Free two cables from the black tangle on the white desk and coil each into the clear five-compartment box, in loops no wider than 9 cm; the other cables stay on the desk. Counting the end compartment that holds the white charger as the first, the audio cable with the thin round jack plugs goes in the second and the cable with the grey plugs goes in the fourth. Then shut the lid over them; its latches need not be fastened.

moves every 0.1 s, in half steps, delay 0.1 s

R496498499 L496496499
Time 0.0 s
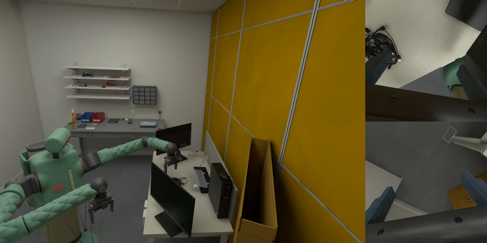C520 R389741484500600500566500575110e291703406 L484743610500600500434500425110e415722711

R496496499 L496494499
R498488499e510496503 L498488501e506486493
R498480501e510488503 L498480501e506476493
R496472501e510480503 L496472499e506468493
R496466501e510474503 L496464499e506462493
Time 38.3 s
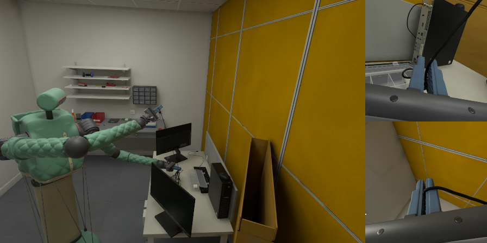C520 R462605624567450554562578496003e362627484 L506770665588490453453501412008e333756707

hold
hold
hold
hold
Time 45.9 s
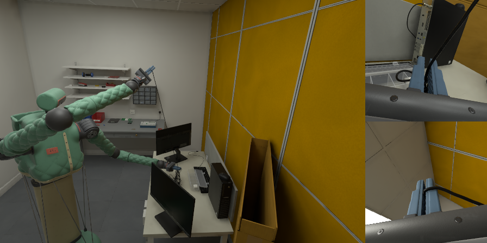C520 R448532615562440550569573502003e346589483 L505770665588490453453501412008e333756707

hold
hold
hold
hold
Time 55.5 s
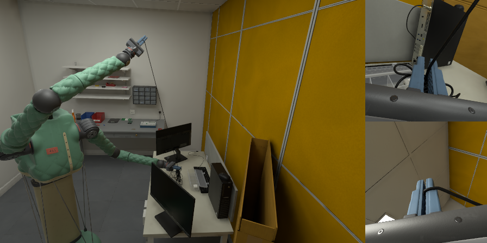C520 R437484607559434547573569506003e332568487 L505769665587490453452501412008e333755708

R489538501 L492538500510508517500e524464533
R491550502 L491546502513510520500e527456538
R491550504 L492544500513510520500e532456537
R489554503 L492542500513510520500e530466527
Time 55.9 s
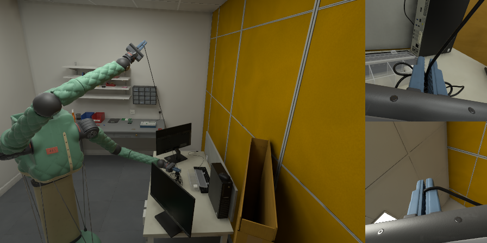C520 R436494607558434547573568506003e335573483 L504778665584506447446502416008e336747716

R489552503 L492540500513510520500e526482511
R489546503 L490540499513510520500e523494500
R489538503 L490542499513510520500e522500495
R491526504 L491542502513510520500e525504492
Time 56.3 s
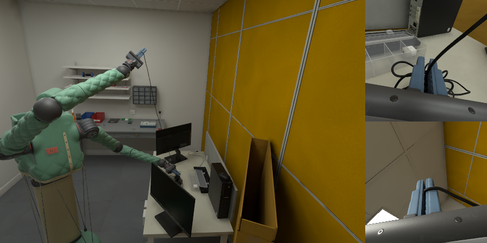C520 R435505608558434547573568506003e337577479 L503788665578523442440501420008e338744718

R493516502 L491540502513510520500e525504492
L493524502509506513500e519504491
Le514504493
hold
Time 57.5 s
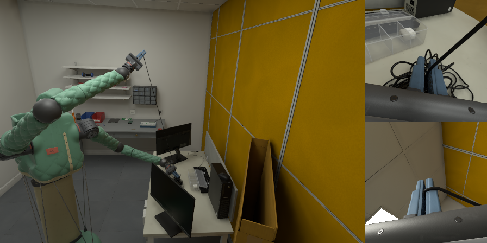C520 R434506608559435547572569505003e336576479 L502793665573534440436500423008e340744718

R491482496
R493482494
R493480494
R491478496e503494513
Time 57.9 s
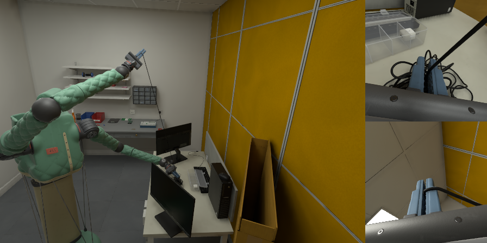C520 R434504608559434547572569506003e336576479 L502793665573534440436500423008e340744718

R489476495
R487476494 L496502501
R489476493
R489474493
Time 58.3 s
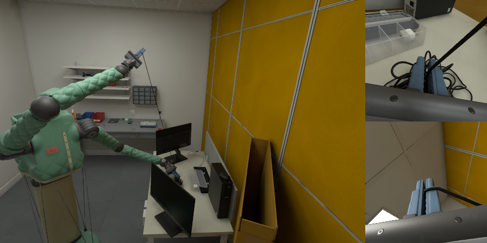C520 R433502607559435547572569506003e334574479 L502792665573534440436501423009e340743718

R490474491
R490472491
R491474494
R489472493
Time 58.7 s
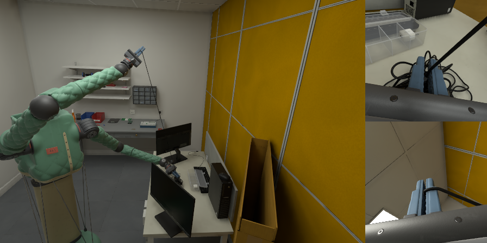C520 R433500607559435547572569506003e334573479 L502792665573534440436501423009e340743718

R487472493
R494498500500500500500 L498496499
R496502499499500498500
hold
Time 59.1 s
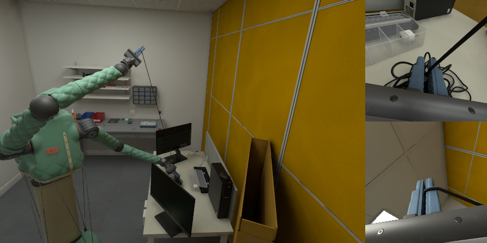C520 R433501607559434547572569506003e334574479 L502792665573534440437501423008e340742719

hold
L496500501
hold
hold
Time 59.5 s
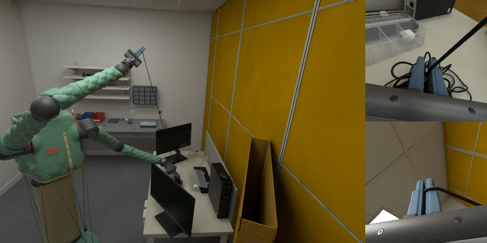C520 R433501607559434547572569506003e334574479 L502792665573534440437501423008e340742719

hold
hold
hold
R493488496499502498500
R491482496
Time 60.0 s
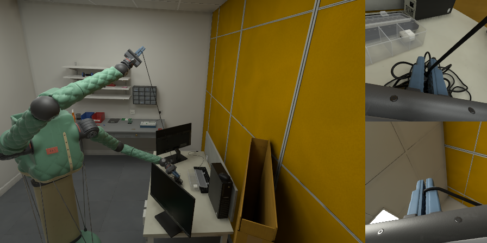C520 R433501607559434547572569506003e334574479 L502792665573534440437501423008e340743719

R489478495
R489478495
R489476493
R489474493
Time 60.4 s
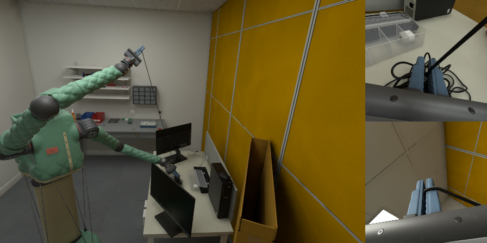C520 R433499607559434547572569506003e334573479 L502791665573534440436501423009e340742719

R490474491
R490474491
R488472491
R487470493
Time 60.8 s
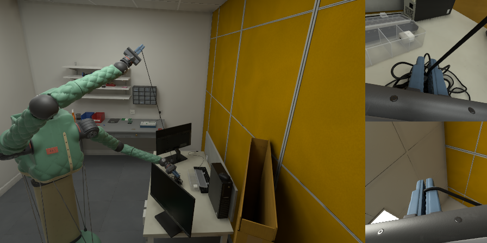C520 R432498606559435547572569506003e333573479 L502791664573534440436501423009e340742719

R487468493
R488468491
R488466491
R489466489
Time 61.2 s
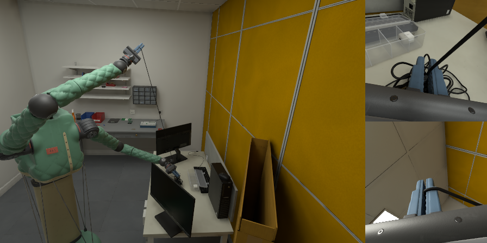C520 R431495606559435547572569506003e332571479 L502790664573534440436501423009e340742719

R489464489
R487464488e496488515
R494498500500500500500e515510512 L498496499500500500500
R496502501499502498500
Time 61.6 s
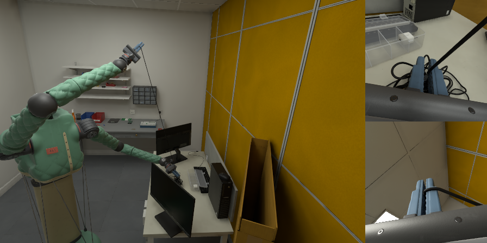C520 R431494605559435547572570507003e332571479 L502789664573533440436501423009e340741720

R497490497
hold
hold
hold
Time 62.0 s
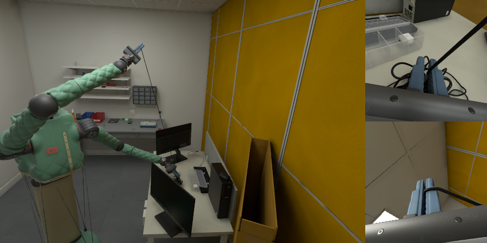C520 R432496606559435547572569506003e333572479 L502789664573534440436501423008e340741720

R491486496
hold
hold
L498496499
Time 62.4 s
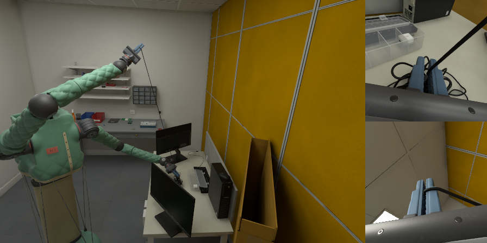C520 R431496606559435547572569506003e333572479 L502789664573534440436501423008e340741720

hold
hold
hold
L498502501501500498504
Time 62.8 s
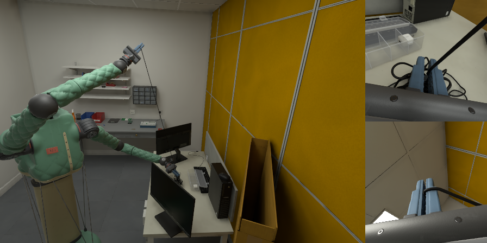C520 R431496606559434547572569506003e332572479 L502788664573534440436501423008e340740720

L498504501505502495500
L496508501510504492509
L495508503513506489500
L497504503514506487500
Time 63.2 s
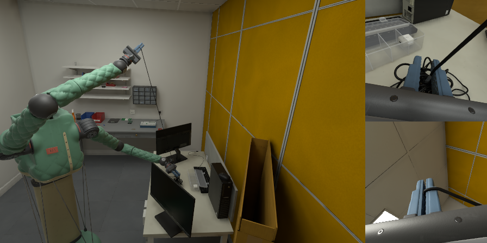C520 R431495606559434547572569506003e332572479 L502789664573534440435505424018e340741720

L498502501516506486500
L498502501521508483500
L498502501524510479500
L498504501524512479500
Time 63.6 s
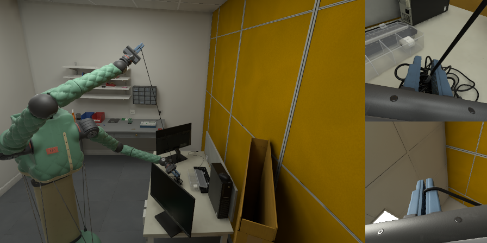C520 R431496606559435547572569506003e332572479 L502789664573534440432524430018e339745717

L498504501526512480500
L498504501526510478500
L498504501526510478500e509518482
L498504501526512478500e513506491
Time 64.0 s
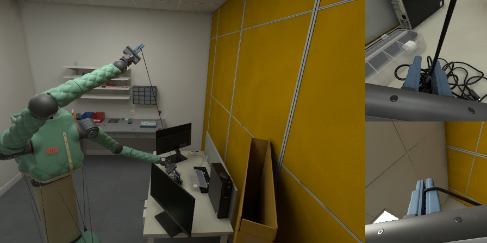C520 R432496606559435547572569506003e333572479 L502789664573534440432543441017e338747715

L499502502526512478500e517496498
L499504502524510479500
L498504501514506487500
L498504501505502495500
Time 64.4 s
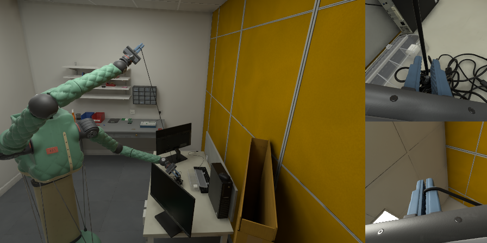C520 R431496606559435547572569506003e333572479 L502789664573534440435562456016e338746715

hold
hold
hold
R491482494
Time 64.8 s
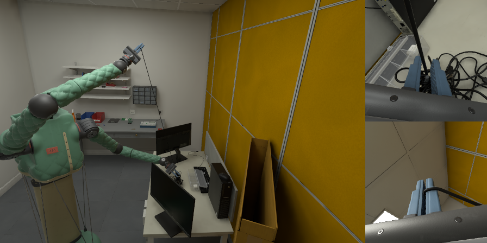C520 R432496606559435547572569506003e333572479 L502789664573534440436564458016e338747715

R491478494499502498500
R489476493
R489474493 L498504501
R490472491
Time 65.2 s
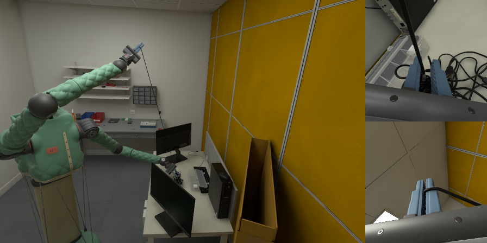C520 R431494606559434547572569506003e332571479 L502789664573534440436564458017e338747715

R490474491
R489474493
R489472493
R487470493
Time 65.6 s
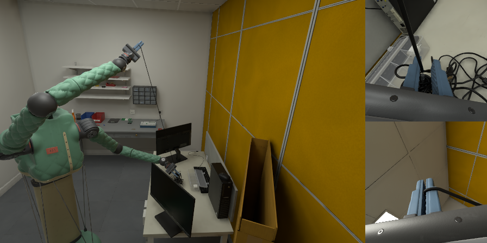C520 R431492605559435547572569506003e331570480 L502788664573534440436564458018e338747715

R488470491
R488468491
R488468491
R486466490
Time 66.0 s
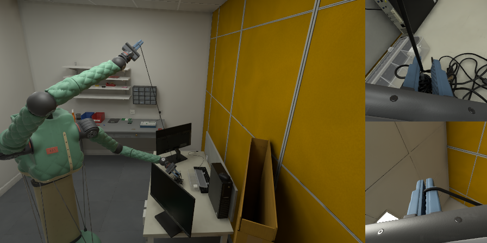C520 R430491605559435547572570506003e331569480 L502788664573534440436564458019e338746715

R486464490
R487464488
R487462488
R487460488
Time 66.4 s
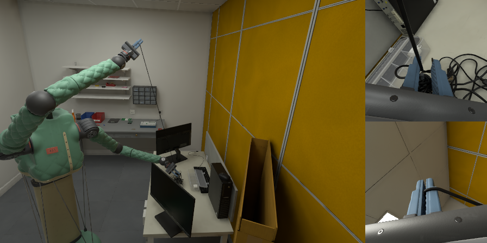C520 R430489604560435547571570506003e330568480 L502787664573534440436565458019e338746716

R486460490
R486460490
R484460490
R494498500500500500500 L498496499500500500500
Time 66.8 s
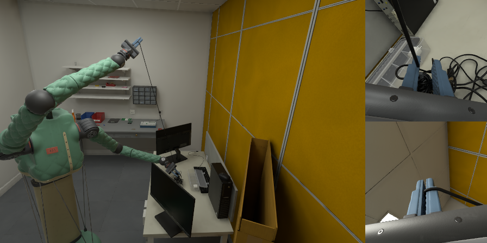C520 R429486604560435547571570507003e329567480 L502787664573533440436565458021e338746716

R496502499499502498500
R495488495497502495500
hold
hold
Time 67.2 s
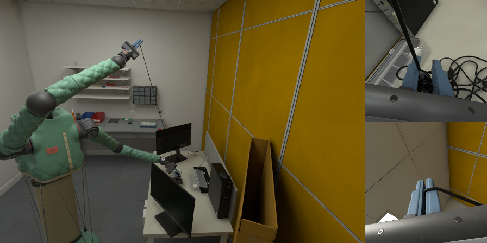C520 R430489604559435547571570507003e330569480 L502786663573534440436565459021e338745716

hold
hold
R491484496
L497506503
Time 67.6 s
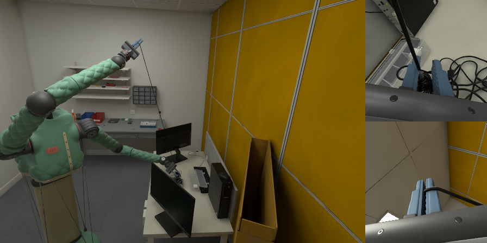C520 R430489604559435547571570507003e330569480 L502786663573534440436565459021e338745716

hold
hold
R491484494499502498500
R493492496497502495500
R496500499 L497506503500500500510
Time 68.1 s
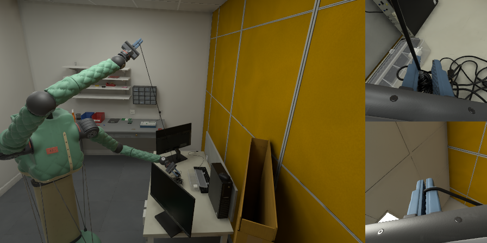C520 R430489604559435547572569506003e330569480 L502786663573534440436565459021e338745716

R498506499 L497506503500500500503
R498506499 L498504501498500499516
R498506501
R495504503 L498498501498498499522
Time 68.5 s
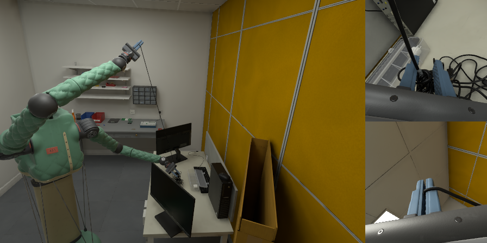C520 R431492605559434547573568505003e332572479 L502787663573534440436565459028e338746716

hold
R494498500 L498496499495498503500
R492490498 L498498501487496509500
R491482496 L498498501480492511500
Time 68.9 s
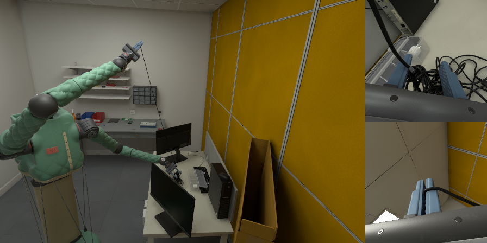C520 R431492605558434547573568505003e332572479 L502788664573533440435561454047e338746716

R489476495e500490516 L498500501477490515500
R487474494e498488516 L498502501479490515500
R486470492e500492516 L497502503477492515497
R487470493e504496518 L497504503477492515500
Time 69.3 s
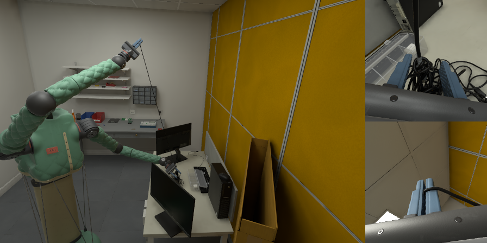C520 R429487604559434547573568505003e329568480 L502789664573532440433545441044e338746715

R489472495e506496518 L498504501477490515500
R489472495e506496516 L498502501479490515500
R489472495e506498516
R487470494e506496518 L498496499495498503500
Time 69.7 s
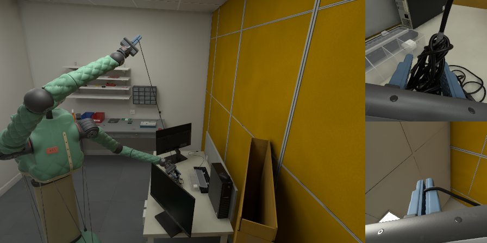C520 R428483603559434547573568505003e328566480 L502790665574531440433530432044e338746716

R487472494e504496518 L498496499500500500503
R487474494e506498516
Re510502515
R492492498
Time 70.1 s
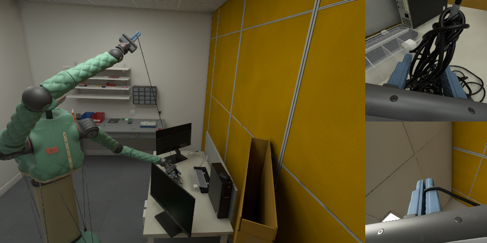C520 R427478602558434547573568505003e326563481 L502790664574531440433529432047e338746716

L498496499500500500497
hold
hold
hold
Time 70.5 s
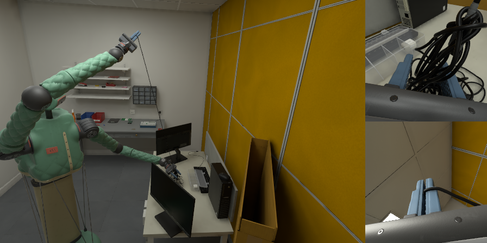C520 R427478602559434547573568505003e325563481 L502790664574531440433529432044e339746716

hold
hold
L496496499500500500503
R494496498
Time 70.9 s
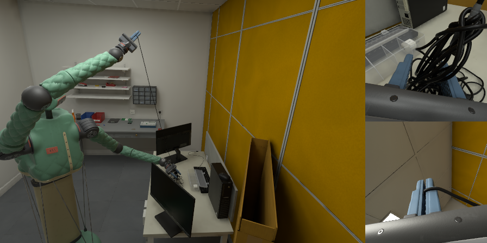C520 R427478602559434547573568505003e325563481 L502790664574531440433529432044e338746716

hold
hold
hold
hold
